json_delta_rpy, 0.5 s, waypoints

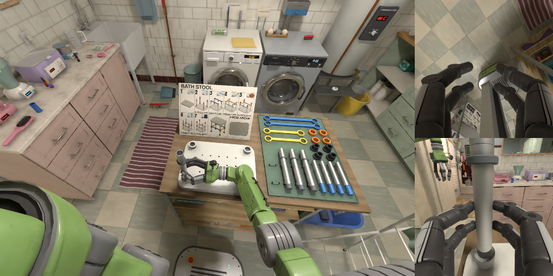R 436 157 133, -4 100 0, 100 4 0, 21, tips 18 -19 146, 18 19 146, -18 18 146, -18 -19 146. L 162 589 156, 0 -1 -100, 82 -58 0, 34, tips 18 25 147, 18 -25 147, -18 -25 147, -18 25 147. Base. Head 8 52. Camera 107 12 805, 61 8 -79, 14 -99 0

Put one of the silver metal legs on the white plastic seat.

{"right": {"position": {"x": 0.0, "y": 0.0, "z": -8.0}, "rotation": {"roll": -0.4, "pitch": 0.5, "yaw": -0.1}, "grip": 0.05, "thumb": {"thumb_x": 0.0, "thumb_y": 19.6, "thumb_z": -9.0}, "index": {"index_x": 0.0, "index_y": -28.0, "index_z": -13.0}, "middle": {"middle_x": 0.0, "middle_y": -28.1, "middle_z": -13.0}, "ring": {"ring_x": 0.0, "ring_y": 30.5, "ring_z": -15.5}}, "left": {"position": {"x": -0.2, "y": 0.1, "z": 0.4}, "thumb": {"thumb_x": 0.0, "thumb_y": 1.0, "thumb_z": 0.1}, "middle": {"middle_x": 0.0, "middle_y": 0.1, "middle_z": 0.0}, "ring": {"ring_x": 0.0, "ring_y": 0.3, "ring_z": 0.1}}}
